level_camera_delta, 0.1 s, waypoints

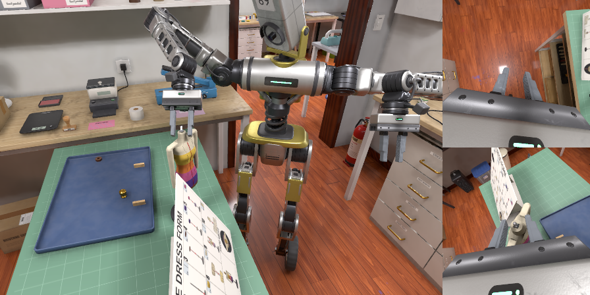R -116 414 691, -1 70 -71, -100 1 3, 37. L 477 467 637, -3 87 -49, -100 0 6, 31. Base. Camera 751, 0 56 83, 100 0 0

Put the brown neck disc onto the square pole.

R500470530 L500500500499499500500 B500500500
